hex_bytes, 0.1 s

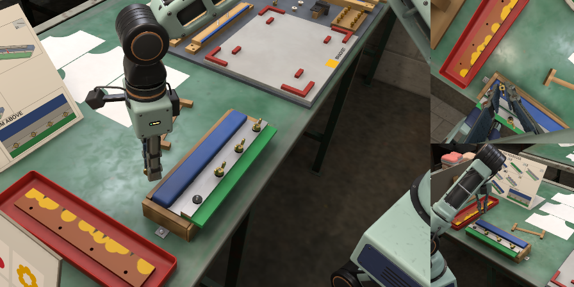R -90 574 512, 0 100 0, -35 0 93, 15. Base. Camera 1520, 4 70 71, 100 -5 0

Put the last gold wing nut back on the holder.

78D75C80480C7F754FFFF800800800
